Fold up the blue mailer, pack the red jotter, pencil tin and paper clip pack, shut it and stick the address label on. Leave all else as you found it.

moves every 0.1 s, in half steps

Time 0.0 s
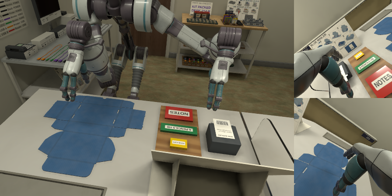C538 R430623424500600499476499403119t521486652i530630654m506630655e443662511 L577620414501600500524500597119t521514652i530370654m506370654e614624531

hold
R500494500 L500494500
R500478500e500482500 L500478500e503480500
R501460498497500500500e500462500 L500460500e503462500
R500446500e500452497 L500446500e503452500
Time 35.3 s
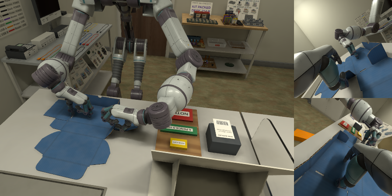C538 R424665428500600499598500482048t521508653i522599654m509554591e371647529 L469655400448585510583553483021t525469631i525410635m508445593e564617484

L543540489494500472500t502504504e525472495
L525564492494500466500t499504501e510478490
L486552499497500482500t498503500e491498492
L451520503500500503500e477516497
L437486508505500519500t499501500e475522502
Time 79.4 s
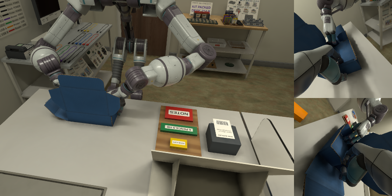C538 R412662429492589456598500481000t525545633i530563635m509555579e334633549 L466665432500600500600500503026t521463652i530419655m506414655e584611493

Lt504474492i500518494m500508497
hold
Lt504473491i500519494m500509497
Lt504472490i499521493m501510496
Lt504474491i499518494m501508498
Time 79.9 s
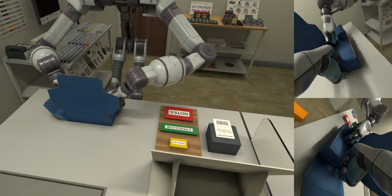C538 R412662429492589456598500481000t526545633i530563635m509555579e334633549 L466665432500600500600500503016t522458651i530424654m506419653e584611493

Lt504473490i499518494
Lt504472489i500518493m500507498
Lt504471489i500520493m500508498
Lt504471488m500508497
hold
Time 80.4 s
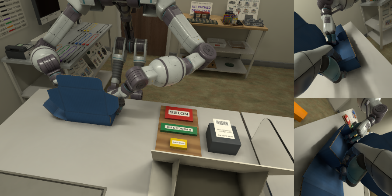C538 R412662429492589456598500481000t526545633i530564635m509555579e334632549 L466665432500600500600500503010t523455651i530427654m506422653e584611493

hold
L497500500
Lt501484494i499511496m500504498
Lt500499500i500501500m500501500
Lt500501500i500499500m500499500
hold
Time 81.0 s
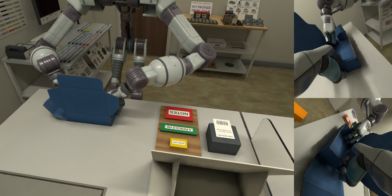C538 R412662429492589456598500481000t526545633i530563635m509555579e334633549 L466665432500600500600500503015t522459652i531425654m506421654e584611493

Lt500499499i500500499m500499499
Lt500499499i500500499
Lt501501499i500496500m500496500
Lt500506500i500491500m500492501
Lt500508500i499490500m500491501
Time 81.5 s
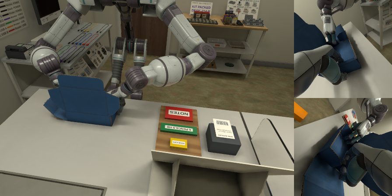C538 R412662429492589456598500481000t526545633i530563635m509555579e334633549 L466665432500600500600500503027t522464652i531418654m506414654e584611493

Lt499508501i499492500m500493501
L500488497500502500500t499504501i499497500m500496501
L501462493500508500500t499501501i500501501
L500436490500512500500i500503500m499500500
L499420494501510498500t500499500m499502500e500464474
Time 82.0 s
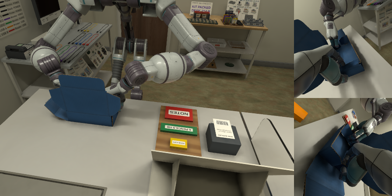C538 R413662429492589456598500481000t525545633i530563635m509555579e334633549 L466655431500600500600500497038t521469653i530414655m506409655e584608490

L510426500500510497500i500501500m500501500
L529446503499514494500t500499500m500505500
L536470504502514494500m500502500
L523488501501508496500t501489498i500507499m500504499
L508498499t502479495i500514497m501506498
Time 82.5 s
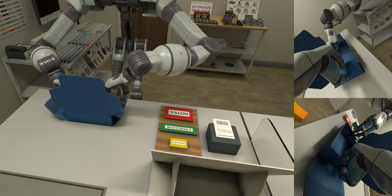C538 R413662429492589456598500481000t525545633i530563635m509555579e334633549 L472645431503600499599497488028t522464652i530418654m506413654e586601488

Lt502479494i500514496m501507498
Lt499509502i500495501m500501501
hold
hold
Lt500506501i500496501
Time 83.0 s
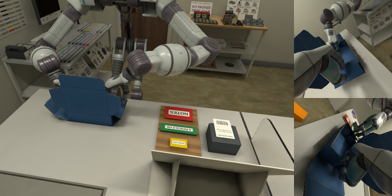C538 R413662429492589456598500481000t525545633i530563635m509555579e334633549 L472645431503600499599496488031t521468653i530417655m506416655e586601488

Li500498500
Rt502510496i500490493 Li500498500
hold
L504500501502500504500t500502500i500497500m500498500
L516502500503498515500t500506500i500494500m500494500
L524506499504496527500t500509500i500492500m500491500
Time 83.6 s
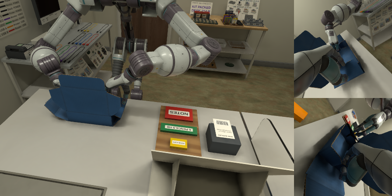C538 R412662429492589456598500481000t525545633i530563635m509555579e334633549 L473645432499600500599501489036t521470653i530413654m506414655e588602490

L528508500504494529500t500510500i500491500m500490500
L527508499504494529500
L523510498504494529500t500504500
L520514498506494531500
L518516500506494531500e520522542
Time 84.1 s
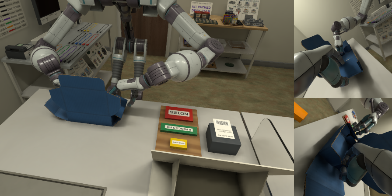C538 R412662429492589456598500481000t525545633i530563635m509555579e334633549 L478646432472596504596529494055t521480653i530404655m506404655e596607502

L516516500504494529500
L514516499506494528500
L511514499505496525500
hold
L500504500501498506500
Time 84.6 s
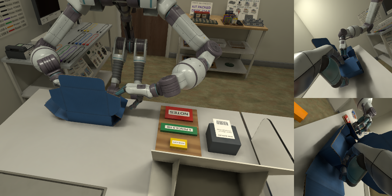C538 R413662429492589456598500481000t525545633i530563635m509555579e334633549 L480649432451587506587549499055t521480653i530404655m506404655e598614511

hold
hold
hold
L494514501502502520500
L485526503505504538500
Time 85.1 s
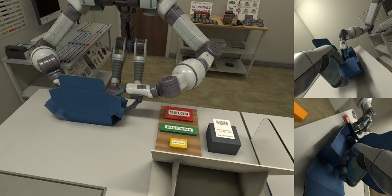C538 R412662429492589456598500481000t525545633i530563635m509555579e334632549 L479649432446584506584554500055t521480653i530404655m506404655e597617512

L472526506503502531500
L461512504501500511500e477524499
Rt503510496 L455502504500500490500
L452500505498498475500
L457506506496498463500
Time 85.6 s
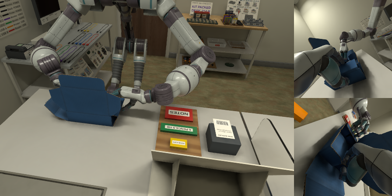C538 R413662429492589456598500481000t526545633i530563635m509555579e334633549 L469653433442581508581558500056t521481653i530404655m506404655e591622511

L464512506496498461500
L479508503497498472500
L492504501497498487500
hold
Lt501499500
